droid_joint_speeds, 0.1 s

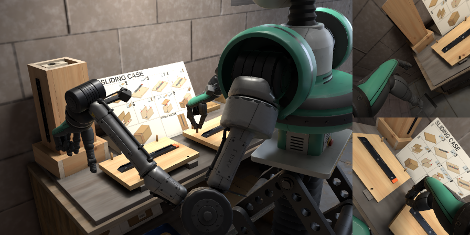R joints 76 55 -98 134 33 -74 81, 376 -103 949, -2 -1 -100, 99 14 -3, 0, tips 15 39 124, 24 51 126, 6 53 125, -10 41 61, -21 40 55. L joints 0 37 31 121 55 -95 -14, 397 401 1041, 0 0 -100, -97 26 0, 96, tips 15 12 123, 24 -105 124, 7 -106 126, -10 -40 66, -21 -39 59. Torso joints 340. Base. Camera -230 867 1454, 54 -75 -38, -82 -58 -3

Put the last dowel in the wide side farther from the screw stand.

[0.04, -0.85, -0.08, -0.17, 0.02, -0.48, 0.41, 1.00, 0.000, 0.000, 0.000, 0.000, 0.000, 0.000, 0.000, 0.000, 0.000, 0.000, 0.000, 0.000, 0.000, 0.000, 0.000, 0.00, 0.00, 0.00, -0.01, 0.00, 0.01, -0.01, 0.00, 0.000, 0.000, 0.000, 0.000, 0.000, 0.000, 0.000, 0.000, 0.000, 0.000, 0.000, 0.000, 0.000, 0.000, 0.000, 0.002, 0.000, 0.000, 0.00]
